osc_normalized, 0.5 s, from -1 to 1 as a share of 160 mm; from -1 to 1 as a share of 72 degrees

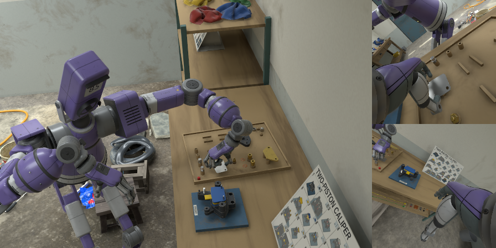R 481 -55 1089, 0 1 -100, 67 74 1, 96, tips 15 -12 123, 21 106 124, 4 106 125, -13 107 122. L 335 469 839, 1 1 -100, 42 91 1, 36, tips 15 -11 112, 15 -82 112, 7 -44 74, -10 -40 66. Base. Camera 1479 -371 2014, -71 43 -55, 56 83 -7

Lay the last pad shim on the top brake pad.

[0.000, 0.000, 0.000, 0.000, 0.000, 0.000, -1.00, 0.000, 0.000, 0.000, 0.000, 0.000, 0.000, 0.000, 0.000, 0.000, 0.000, 0.000, 0.000, 0.009, 0.036, -0.024, -0.007, 0.004, 0.017, 0.29, 0.000, -0.011, -0.017, 0.000, 0.006, -0.007, 0.000, 0.000, 0.000, 0.000, 0.000, 0.000, 0.000, 0.000, 0.000]
